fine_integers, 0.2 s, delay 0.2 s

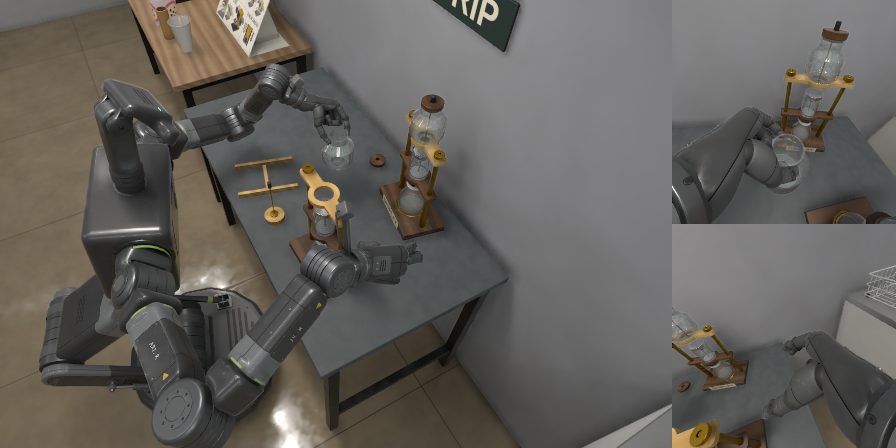R 562 -260 368, 24 66 -71, 94 -34 0, 94, tips 15 -8 124, 24 101 126, 7 101 126, -10 40 66, -22 39 60. L 562 182 292, 25 -62 -75, -93 -37 0, 32, tips 14 -15 124, 14 -78 125, 6 -45 63, -10 -42 57, -22 -42 52. Base. Camera 336 -750 1138, 14 59 -79, 97 -23 0
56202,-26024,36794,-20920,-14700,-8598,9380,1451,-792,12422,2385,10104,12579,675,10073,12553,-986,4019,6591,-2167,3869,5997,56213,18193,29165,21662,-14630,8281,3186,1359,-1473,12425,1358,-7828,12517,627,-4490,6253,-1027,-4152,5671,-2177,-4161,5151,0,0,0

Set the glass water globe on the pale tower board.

56185,-26058,36802,-20913,-14698,-8606,9378,1454,-800,12470,2379,10099,12581,671,10092,12552,-991,4022,6593,-2146,3865,6003,55492,12861,38059,20551,-15782,7905,1691,1708,-4444,11715,1805,-4889,11753,630,-4494,6238,-1051,-4174,5658,-2109,-4078,5201,-12,-2,2
